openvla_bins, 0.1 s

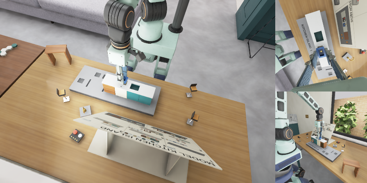R -66 -66 654, -5 53 85, -30 80 -51, 31. Base. Camera 679, 6 -53 -85

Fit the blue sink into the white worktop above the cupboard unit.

129 129 129 128 128 128 49 128 128 128
